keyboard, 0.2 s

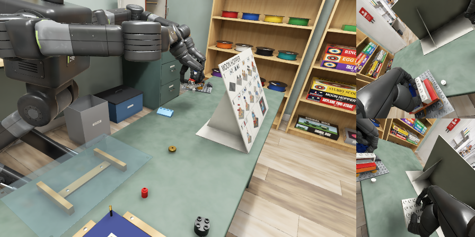R 82 308 871, 0 100 0, 100 0 10, 15, tips 17 26 106, 17 67 109, 6 44 65, -10 42 57, -22 41 53. L 127 327 1118, 0 100 0, -97 0 24, 6, tips 16 -31 123, 16 -59 123, 7 -45 62, -10 -43 56, -22 -42 51. Base. Camera 1173, 4 49 87, 100 -8 0

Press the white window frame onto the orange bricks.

R> x14 L> z2 thumb 0 1 0 index -1 -5 1 middle 0 0 1
